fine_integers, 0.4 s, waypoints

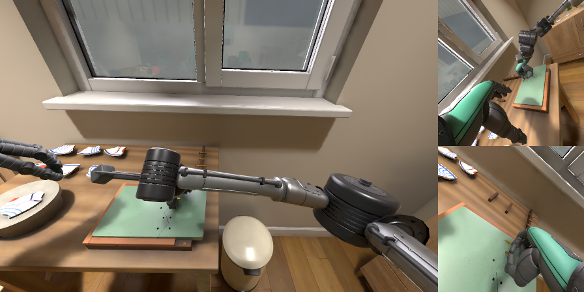R 501 71 33, 0 6 -100, 99 -10 -1, 0, tips 17 38 106, 19 54 107, 7 45 63, -10 43 56, -22 42 51. L 433 310 167, 13 -22 -97, -52 82 -26, 93, tips 15 8 124, 21 -101 126, 4 -101 126, -13 -102 122, -28 -102 104. Base. Camera 228 -9 388, 83 -9 -56, -9 -100 3
50105,7097,3265,-23034,-20730,-550,0,1735,3770,10592,1910,5437,10716,661,4518,6285,-1008,4339,5568,-2185,4196,5088,43280,30989,16702,-8459,29331,-3832,9349,1497,755,12422,2129,-10121,12573,378,-10066,12573,-1263,-10176,12151,-2814,-10154,10380,0,0,0

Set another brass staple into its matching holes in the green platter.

50119,7076,3125,-23169,-20551,-517,325,1735,3295,10590,1830,5872,10765,664,4437,6353,-1021,4368,5554,-2095,4110,5180,43325,30995,16659,-8461,29334,-3833,9304,1504,744,12426,2126,-10119,12579,381,-10083,12572,-1255,-10099,12132,-2820,-10173,10427,19,8,2
